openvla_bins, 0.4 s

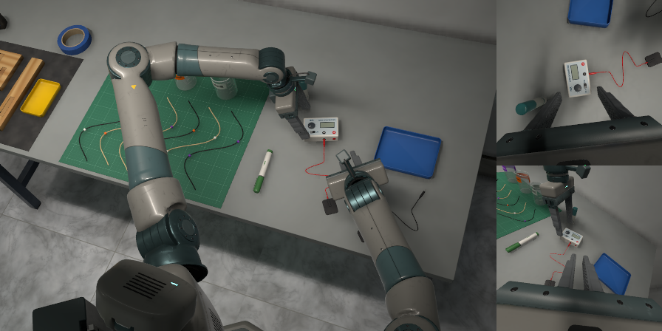R 248 -17 1454, 2 -35 94, 93 -33 -15, 17. L 159 -127 1639, 40 46 79, -7 88 -47, 88. Camera 1451, -15 -48 -87

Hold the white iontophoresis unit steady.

118 127 185 162 94 178 34 128 128 128 128 128 128 175
